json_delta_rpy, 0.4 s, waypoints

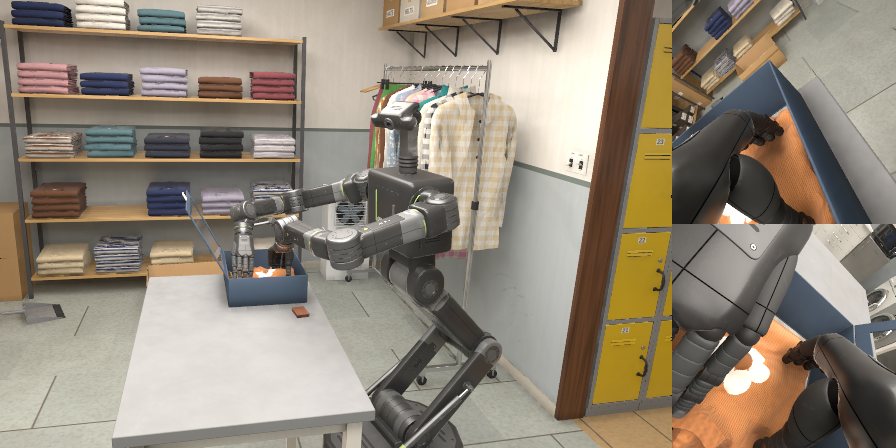R 501 -190 46, 4 0 -100, 22 98 1, 96, tips 16 -9 123, 21 98 126, 4 106 125, -13 106 121, -28 104 103. L 375 -168 46, 0 -1 -100, 15 99 0, 96, tips 15 9 123, 21 -104 124, 4 -106 125, -13 -107 122, -27 -103 103. Base. Camera 998 1548 713, -41 -87 -26, -91 42 4

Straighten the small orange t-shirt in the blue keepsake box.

{"right": {"position": {"x": 0.0, "y": -0.5, "z": -2.0}, "rotation": {"roll": -0.2, "pitch": 0.1, "yaw": 0.0}, "grip": 0.96, "thumb": {"thumb_x": 0.7, "thumb_y": 0.5, "thumb_z": 0.6}, "index": {"index_x": 0.0, "index_y": -3.9, "index_z": 0.7}, "middle": {"middle_x": 0.0, "middle_y": 0.0, "middle_z": 1.0}, "ring": {"ring_x": 0.0, "ring_y": 0.2, "ring_z": -0.1}, "little": {"little_x": 0.0, "little_y": 0.9, "little_z": -0.2}}, "left": {"position": {"x": 0.1, "y": 0.6, "z": -2.0}, "rotation": {"roll": 0.4, "pitch": 0.0, "yaw": 0.0}, "grip": 0.85, "thumb": {"thumb_x": 0.1, "thumb_y": -2.2, "thumb_z": 0.7}, "index": {"index_x": 0.0, "index_y": 10.4, "index_z": 2.7}, "middle": {"middle_x": 0.3, "middle_y": 2.4, "middle_z": 0.3}, "ring": {"ring_x": 0.0, "ring_y": -0.3, "ring_z": -0.1}, "little": {"little_x": -0.2, "little_y": -1.3, "little_z": -0.9}}, "base": {"forward": 0.0, "left": 0.1, "turn_left": 0.0}}
